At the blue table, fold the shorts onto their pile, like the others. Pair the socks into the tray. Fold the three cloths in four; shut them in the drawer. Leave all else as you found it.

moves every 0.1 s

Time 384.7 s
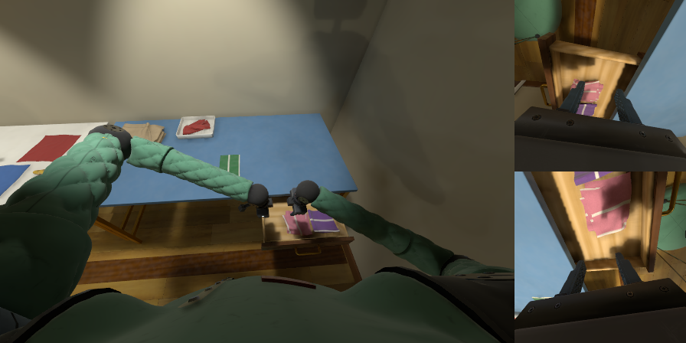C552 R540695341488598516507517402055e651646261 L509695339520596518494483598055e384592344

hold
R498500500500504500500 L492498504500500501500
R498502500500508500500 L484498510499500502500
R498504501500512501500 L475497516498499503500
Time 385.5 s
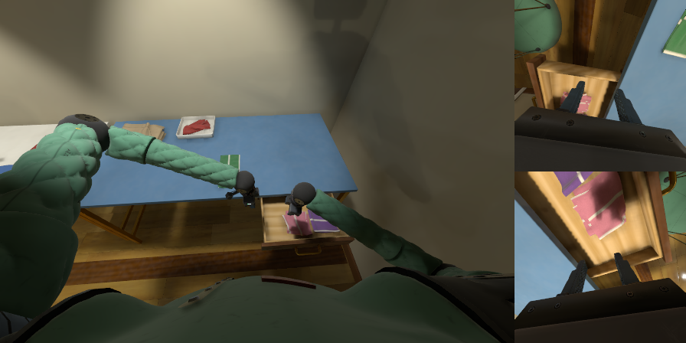C552 R540698342493598519475516405051e644653256 L492694351513598513494488599055e374581342

R498505501500517501496 L467496523497499504500
R498506501500517501500 L466497523497500504500
R498506501500517501500 L467497523497500503500
R498507501500516501500 L469498525498499503500
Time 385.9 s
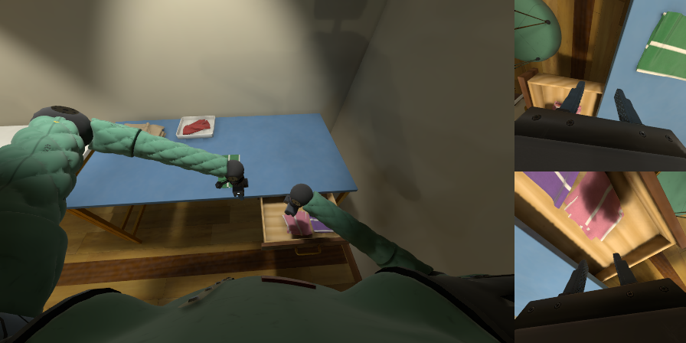C552 R539701343495598520454515412047e638659252 L479693361509599509494492599055e367574340

R497508501500516501496 L472499526498500503500e495488499
R498509501500516502500 L474502529498500502500e497490500
R499509501500516502500 L477502531498500502500
R499510501500516502500 L478503531
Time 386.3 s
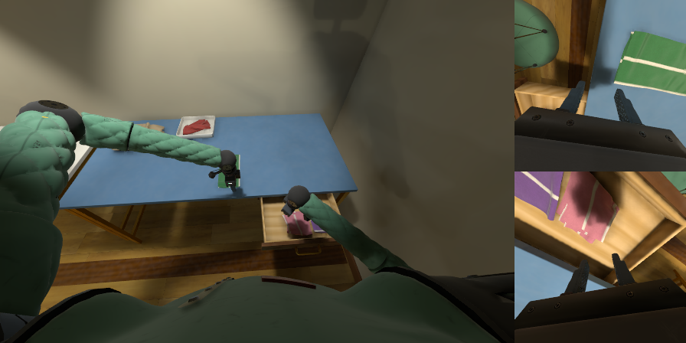C552 R539706344498598520432513428043e632664247 L467694375505600505494495600055e365570339

R498510501500517502496 L479503532499500501500
R498511500500516503500 L479504531499500501500e505501503
R498512500500516503500 L480504532499500501500
R498513500500516503500 L480503533499500502500
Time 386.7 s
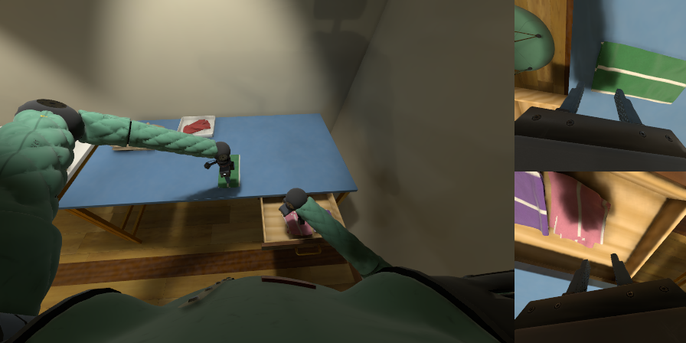C552 R538712344498598520416509447039e625669241 L458696390504600503494497600055e365569339

R499513501500516503497 L479503532
R499515501500516503500 L479503533499499501500e509505505
R498518500500516503500 L479504532499499501500
R498523501501515503500 L480503532499500501500
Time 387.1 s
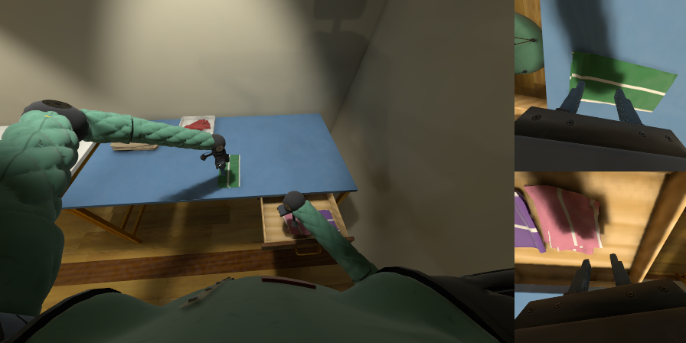C552 R538718345498598520406506466036e616673235 L450698402502600502493499600055e366570340

R499530501500513503500 L480503530499500502500
R500529502500508501500 L484502525
R499522501 L489501518500500501500
R500512500 L494500509
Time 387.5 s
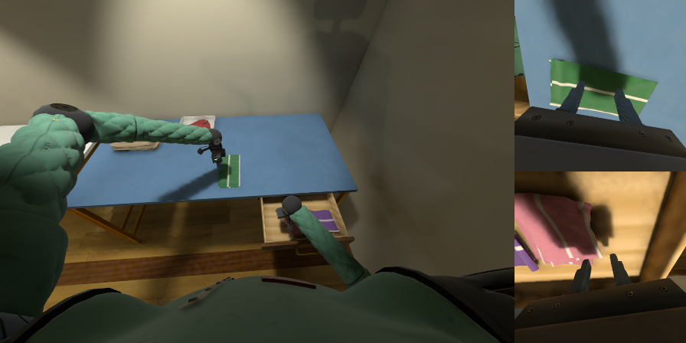C552 R537731346499598520402504478036e611676231 L443700414500600500493500600055e369573340

hold
hold
hold
R500499499
